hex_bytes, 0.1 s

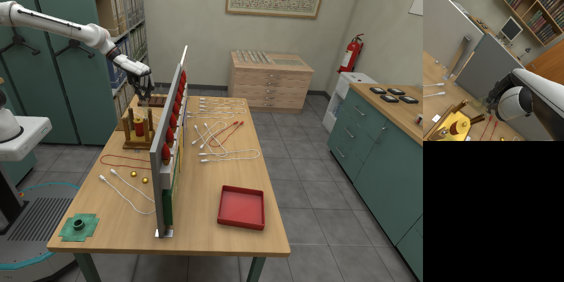R -287 488 1038, 9 99 -9, 99 -9 7, 0, tips 22 56 177, 34 77 177, 9 76 178, -15 61 79, -31 59 72. Base. Camera 753, 3 57 82, 100 -6 0

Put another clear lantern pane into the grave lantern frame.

81682581580C82B833FFF800800800800800800800800800800800800800800800800800800
